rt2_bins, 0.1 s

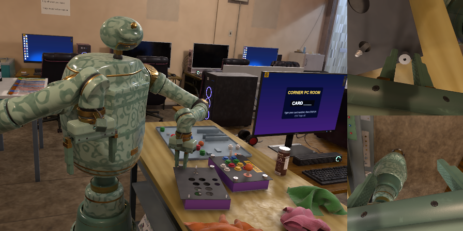R 274 -436 1111, 0 1 -100, -40 -92 -1, 110. L 329 93 907, 0 0 -100, -100 3 0, 27. Base. Camera 743 -1028 1463, -37 89 -27, 91 40 7

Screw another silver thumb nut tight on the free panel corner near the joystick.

0 128 128 128 128 128 128 0 129 128 128 128 128 169 193 128 128 128
